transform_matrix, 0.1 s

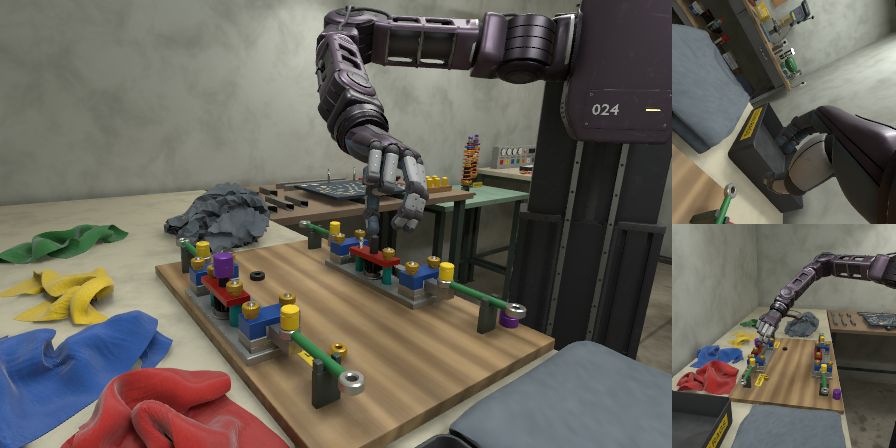R 512 -262 212, 48 8 -87, 47 82 33, 33, tips 12 16 105, 20 62 105, 5 62 105, -8 34 55, -18 33 50. Base. Camera 928 -140 319, -89 -39 -25, -41 91 3
matrix: -0.744 0.467 0.477 0.512 0.568 0.819 0.085 -0.262 -0.351 0.334 -0.875 0.212; gripper: 0.033; thumb: 0.012 0.016 0.105; index: 0.020 0.062 0.105; middle: 0.005 0.062 0.105; ring: -0.008 0.034 0.055; little: -0.018 0.033 0.050
base: 0.000 0.000 0.000

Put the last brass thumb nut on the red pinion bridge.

matrix: -0.785 0.570 0.243 0.501 0.600 0.797 0.070 -0.285 -0.154 0.200 -0.968 0.206; gripper: 0.034; index: 0.020 0.063 0.105
